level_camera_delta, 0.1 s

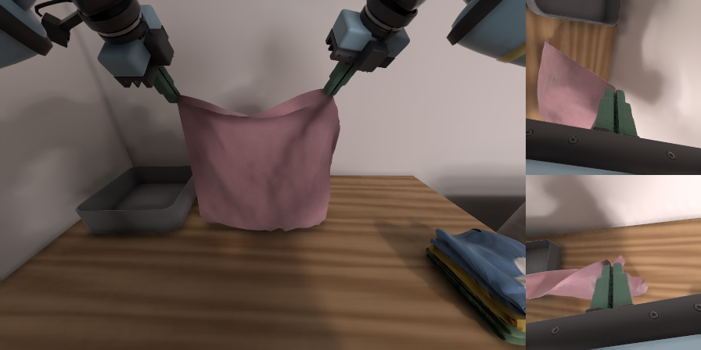R 148 25 419, -21 75 63, 98 10 20, 3. L -185 37 391, 5 75 66, 6 -67 74, 2. Base. Head 0 30. Camera 1181, 0 50 87, 100 0 0

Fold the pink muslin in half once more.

R499482516507504503499 L497482517508499500498 B500500500
